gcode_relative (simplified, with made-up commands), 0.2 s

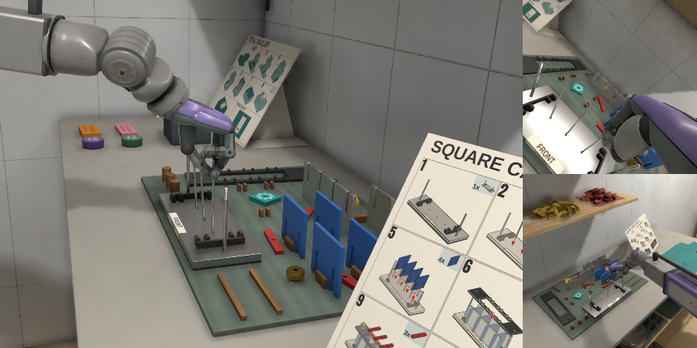R 721 -241 935, 11 0 -99, 99 5 11, 0, tips 17 45 118, 17 59 122, 5 51 121, -9 31 78, -19 32 70. Base. Camera 388 -1070 1229, 43 84 -32, 90 -44 4

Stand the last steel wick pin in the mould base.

G91 G1 X0.0 Y0.5 Z-2.8 A0.0 B0.0 C0.0 S0.2
